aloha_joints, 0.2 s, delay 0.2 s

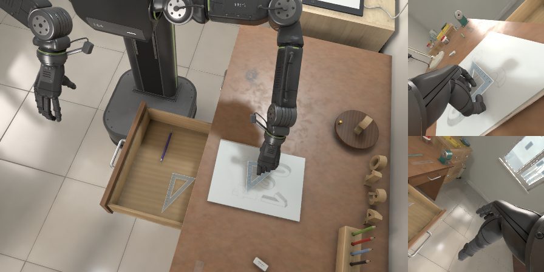R joints 141 15 -114 105 -82 67 -94, 473 20 402, 0 0 -100, 100 0 0, 81, tips 13 -10 103, 18 89 104, 3 90 105, -11 90 102, -24 88 86. L joints 37 104 -68 95 114 -23 -20, 395 572 132, 1 0 -100, -100 0 -1, 11, tips 15 -22 91, 14 -56 92, 5 -36 62, -9 -34 55, -18 -33 50. Torso joints 575. Camera 817 455 1142, -42 -8 -90, -26 97 4
[0.643, 1.812, -1.187, 1.660, 1.986, -0.398, -0.354, 0.14, 0.015, -0.022, 0.091, 0.014, -0.056, 0.092, 0.005, -0.036, 0.062, -0.009, -0.034, 0.055, -0.018, -0.033, 0.050, 2.454, 0.258, -1.986, 1.836, -1.427, 1.176, -1.640, 1.00, 0.013, -0.010, 0.103, 0.018, 0.089, 0.104, 0.003, 0.090, 0.105, -0.011, 0.090, 0.102, -0.024, 0.088, 0.086, 0.575]

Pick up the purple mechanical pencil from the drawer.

[0.743, 1.882, -1.157, 1.797, 2.072, -0.544, -0.546, 0.14, 0.015, -0.022, 0.091, 0.014, -0.056, 0.092, 0.005, -0.036, 0.063, -0.009, -0.034, 0.055, -0.018, -0.033, 0.050, 2.454, 0.258, -1.986, 1.836, -1.427, 1.175, -1.640, 1.00, 0.013, -0.010, 0.103, 0.018, 0.089, 0.104, 0.003, 0.090, 0.105, -0.011, 0.090, 0.102, -0.024, 0.088, 0.086, 0.575]
